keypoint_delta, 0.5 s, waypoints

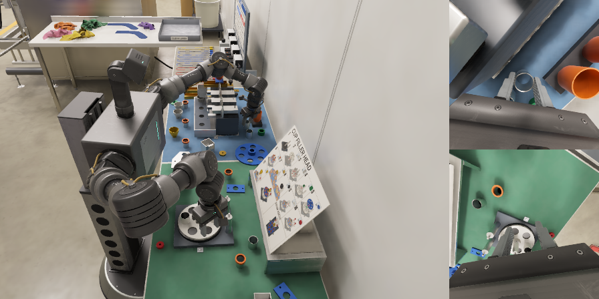R -23 852 613, 0 100 0, -75 0 -67, 46. L 161 1008 1475, -15 97 21, 83 0 56, 37. Base. Camera 1869, 2 64 77, 100 -3 0

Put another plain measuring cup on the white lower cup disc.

R499500500501500499500499499 L511447400499500482554500541 B500500500
